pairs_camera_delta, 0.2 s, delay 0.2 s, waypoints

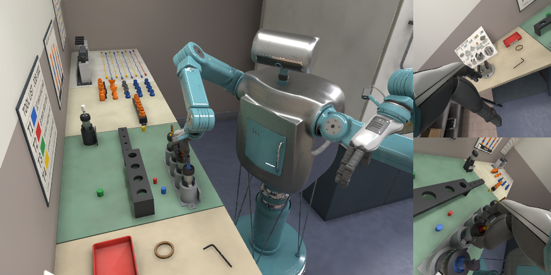R -87 66 1067, -4 85 52, -47 -47 75, 34, tips 14 22 124, 24 71 125, 6 72 125. L 349 76 711, -4 85 52, 77 -31 55, 96, tips 15 12 123, 21 -106 124, 4 -106 125. Base. Camera 1604, 4 -85 -52

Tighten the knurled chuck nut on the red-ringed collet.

R: position x=+1 y=+0 z=+0 rotation rx=+0.0 ry=-0.2 rz=-0.1 grip=-15 thumb thumb_x=+1 thumb_y=+7 thumb_z=-1 index index_x=+0 index_y=-4 index_z=-1 middle middle_x=+0 middle_y=-4 middle_z=-1 | L: position x=+0 y=+0 z=+0 rotation rx=+0.0 ry=+0.0 rz=+0.1 | base forward=+0 left=+0 turn_left=+0.0
